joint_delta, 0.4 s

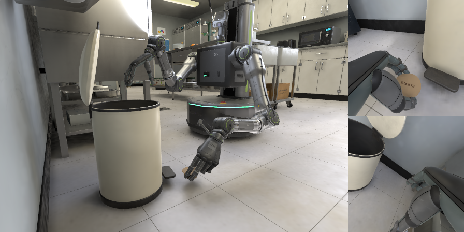R joints 65 -18 83 161 109 -160, 726 73 412, 0 0 -100, 100 0 0, 114, tips 18 -13 147, 25 124 148, 5 125 149, -15 125 145, -33 123 122. L joints 12 30 88 17 -52 57, 692 467 54, 37 -34 -87, -74 -67 -5, 56, tips 18 -19 148, 28 -94 149, 8 -92 149, -12 -50 67, -26 -49 61. Torso joints 44. Camera 1123 1018 440, -53 -82 -21, -84 54 -2

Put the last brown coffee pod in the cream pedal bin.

L526608600632388474485t502489499i500507500m500502499r500500500l501500500
